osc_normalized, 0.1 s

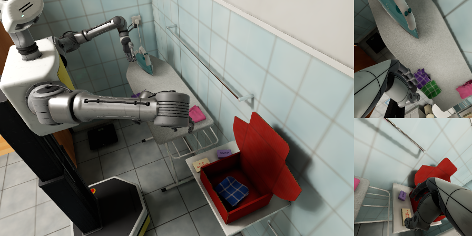R 556 -190 201, 18 -10 -98, 84 -49 21, 55, tips 13 15 134, 25 87 135, 7 87 135, -12 88 131. L 503 484 261, 0 -93 -38, 1 -38 93, 22, tips 15 -31 134, 25 -69 136, 7 -70 135, -11 -70 131. Base. Camera 283 -881 999, 24 67 -70, 92 -39 -6

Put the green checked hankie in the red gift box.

[-0.048, 0.115, -0.014, -0.008, -0.024, 0.062, -0.09, 0.000, 0.000, 0.000, 0.000, 0.000, 0.000, 0.000, 0.000, 0.000, 0.000, 0.000, 0.000, 0.000, 0.000, 0.000, 0.000, 0.000, 0.000, 0.58, 0.000, 0.000, 0.000, 0.000, 0.000, 0.000, 0.000, 0.000, 0.000, 0.000, 0.000, 0.000, 0.000, 0.000, 0.000]
